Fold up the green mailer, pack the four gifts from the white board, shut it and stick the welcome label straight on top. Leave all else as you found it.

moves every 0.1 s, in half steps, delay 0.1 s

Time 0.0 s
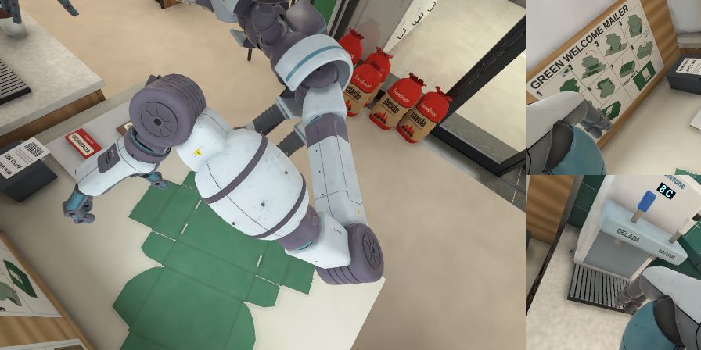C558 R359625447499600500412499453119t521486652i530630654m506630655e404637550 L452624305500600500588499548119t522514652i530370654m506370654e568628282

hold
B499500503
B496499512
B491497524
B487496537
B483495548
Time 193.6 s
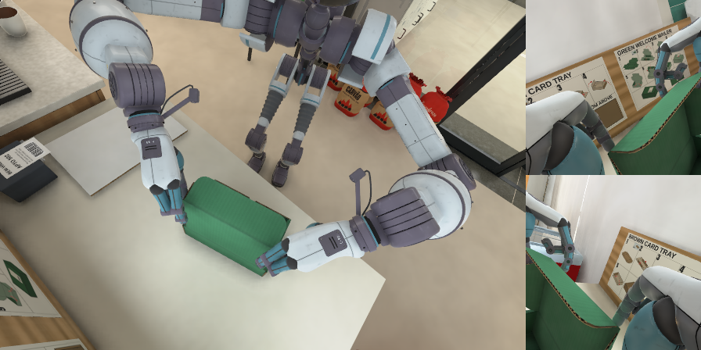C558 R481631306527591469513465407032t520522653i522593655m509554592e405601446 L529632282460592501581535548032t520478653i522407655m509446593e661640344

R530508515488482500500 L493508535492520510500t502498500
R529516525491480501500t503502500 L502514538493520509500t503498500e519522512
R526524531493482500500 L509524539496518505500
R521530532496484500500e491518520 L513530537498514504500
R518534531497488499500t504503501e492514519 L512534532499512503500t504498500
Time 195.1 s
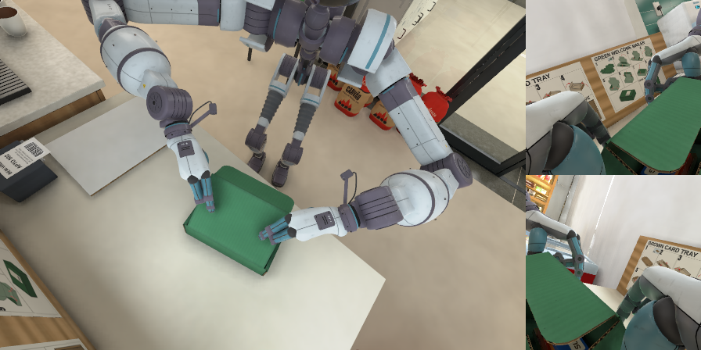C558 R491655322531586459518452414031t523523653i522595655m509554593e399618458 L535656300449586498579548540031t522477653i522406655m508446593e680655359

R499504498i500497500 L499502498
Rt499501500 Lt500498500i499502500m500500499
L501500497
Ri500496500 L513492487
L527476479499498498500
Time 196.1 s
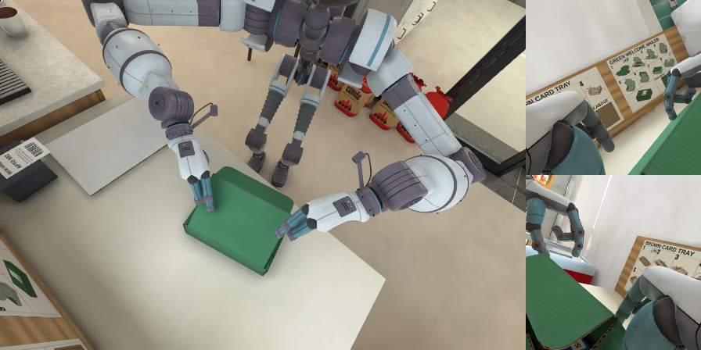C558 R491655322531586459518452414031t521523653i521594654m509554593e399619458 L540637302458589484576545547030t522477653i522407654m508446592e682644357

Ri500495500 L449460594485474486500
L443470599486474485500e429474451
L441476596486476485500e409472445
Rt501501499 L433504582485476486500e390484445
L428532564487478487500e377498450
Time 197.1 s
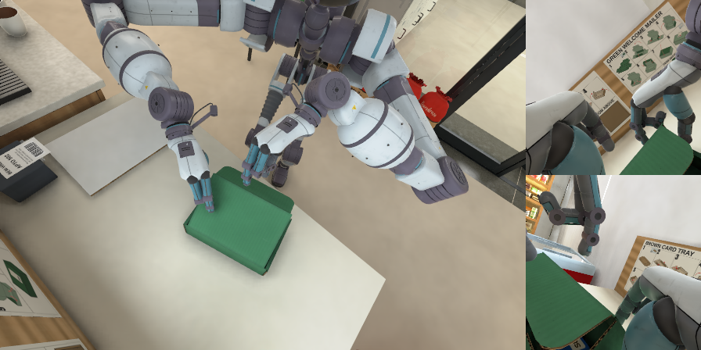C558 R491655322531586459518452414031t521522653i522593654m509554593e399619458 L520633329480589459567543561031t522477653i522406655m508446592e653639341

Rt501506500i501494500m500500497
Rm500499496 L498502501
Rt500505500m500499496
Rm500500496
Rt500502500i500495499m500500496 L500500500
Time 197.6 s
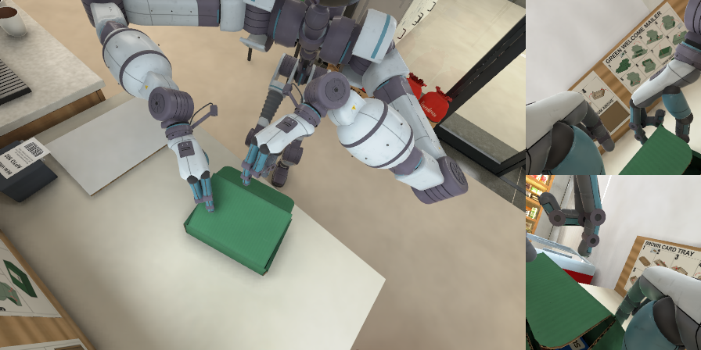C558 R491655322531586459518452414028t521525653i522593655m509554588e399619458 L519634329480589460567542561031t522477653i522406655m508446592e652639341

Rt500501500i500496499m500500496
Rt501500500i500497500m500501497
Rt500499500i500498500m500501500 L498508497
Ri500499500m500500502 L496522489
R493498497502494503500t501499500m500500504 L496530486
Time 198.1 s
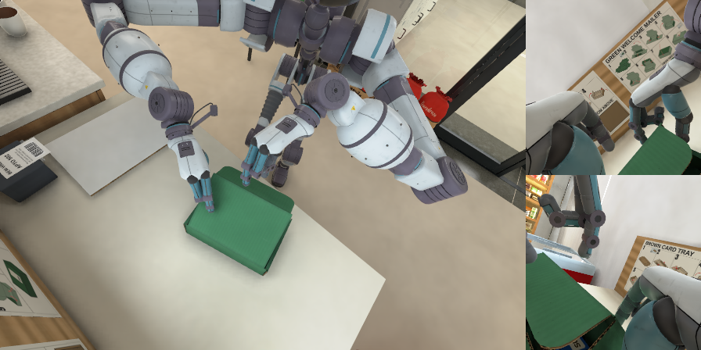C558 R491655322531586459518452414030t520524653i521594655m509555585e399619458 L519636329480589460567542561031t522477653i522406655m508446592e653640341

R481484492505486509500 L497526488
R473470490508480509500m500500503 L497520490500500500500
R471464490508480509500 L496518493
R474470480509476511500i500501500m500500505e509474476 L497516495
R484482465512470516500i500501500e515508447
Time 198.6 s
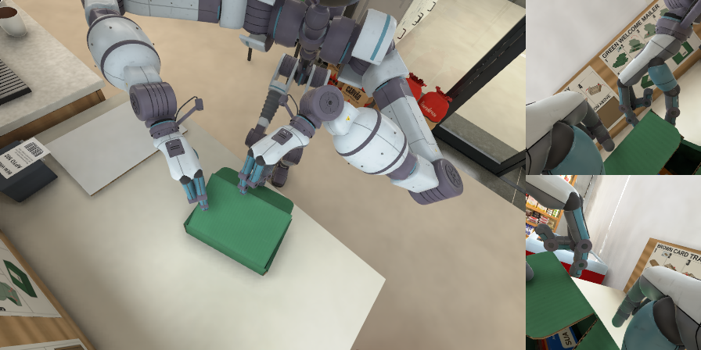C558 R485649320530590469536459416030t522523653i522593655m509554590e400608456 L518641326481589460567542561030t522477653i522406655m508446592e653644342

R493494453513464518500e523532421 Lt499500500i500501500
R500506442514458520500
R504514432516456519500 Lt499500500
R513518427515454521500
R517524427515456521500
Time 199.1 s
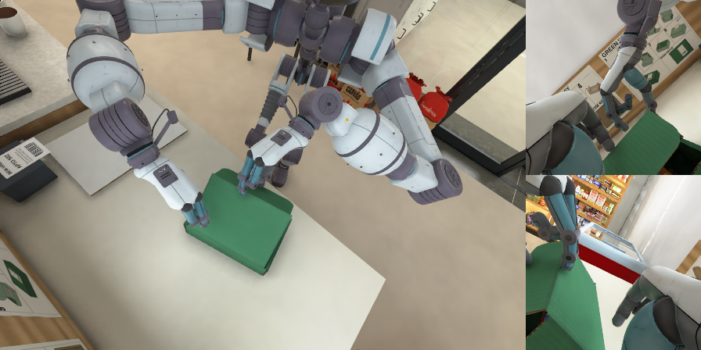C558 R484650305521597491570478432031t522523653i522593655m509554593e411614429 L518641326481589460567542561031t521477653i522406655m508446592e653644342

R530536433514462520500e578494381
R541548443510470517500
R547554451505478513500 Li500502500
R548556460506484510500
R542546480504490507500
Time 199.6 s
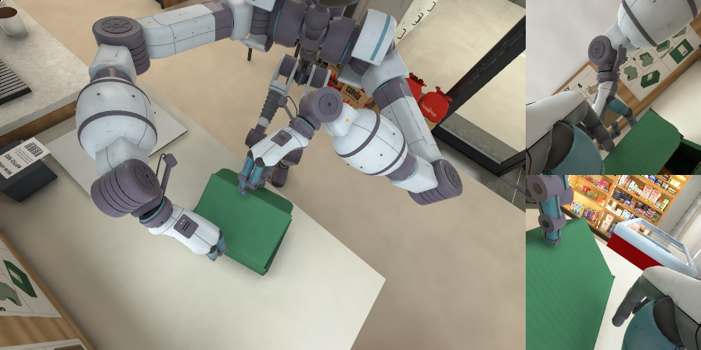C558 R494663292509599504588494452031t522523653i522594655m509554593e430617404 L518641326481589460567542561031t521477653i522407655m508446592e653644342

R533534501 Li499502500
R515518510e497500502
R504504507498500501500
R500498500
hold
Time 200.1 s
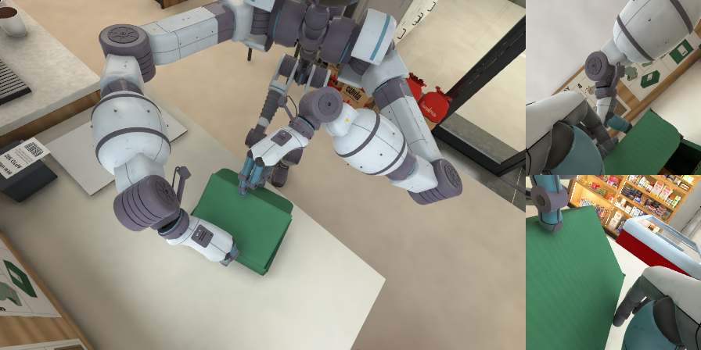C558 R499667292507600504589496454031t522523653i522594655m509554593e431617403 L518641326481589460567542561031t521477653i521407655m508446592e653644342

Lt501500500
hold
R501498502 Li500502499
R501498502
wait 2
L499512498487500505500t500499500
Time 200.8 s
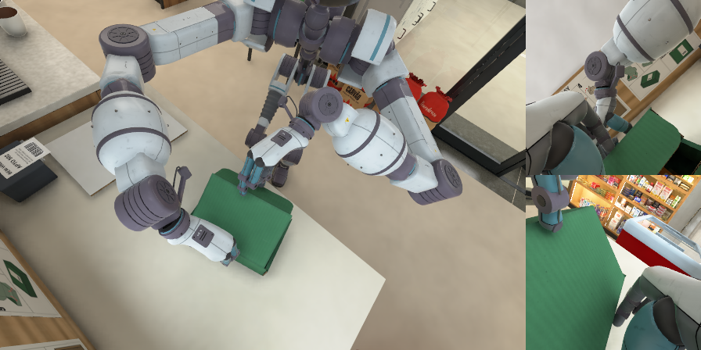C558 R499667292507600504589495454031t522523653i522594655m509554593e431617403 L518641326481589460567542561031t521477653i522407654m508446592e653644342

L497522495477502512500
L495526487
L488524477500500500500e501508502
L483522468515500491500i499501501e483486491
L482520466527500486500e473478486
